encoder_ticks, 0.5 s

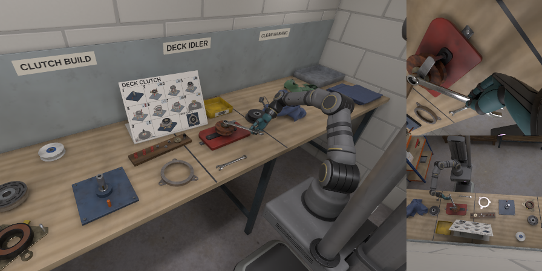R joints 46 47 32 79 19 79 64, 502 -22 84, -4 99 -12, -5 -12 -99, 0, tips 12 33 104, 17 43 105, 3 45 105. Torso joints 519. Base. Camera -125 703 735, 65 -45 -61, -54 -84 5
2566,2587,2415,2950,2266,2950,2779,0,12,33,104,17,43,105,3,45,105,519,0,0,2048

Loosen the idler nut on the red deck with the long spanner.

2489,2724,2396,2691,2189,3127,2743,0,19,68,81,15,16,87,4,32,98,519,0,0,2048
